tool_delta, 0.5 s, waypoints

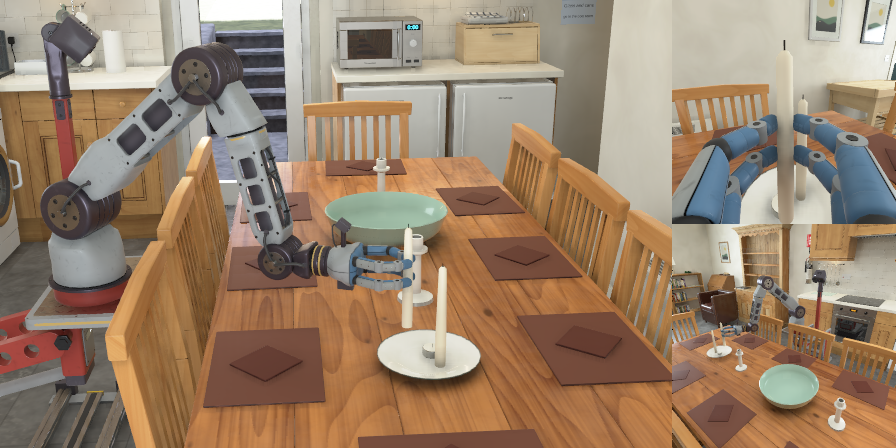R 122 558 1372, 95 0 -31, -31 0 -95, 10, tips 19 -11 146, 18 15 147, -18 15 146, -18 -13 146. Base. Camera 741, -1 32 95, 100 2 0

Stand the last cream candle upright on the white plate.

R471528519495500500490t500512495i500483493m500483493r500515494 B500500500
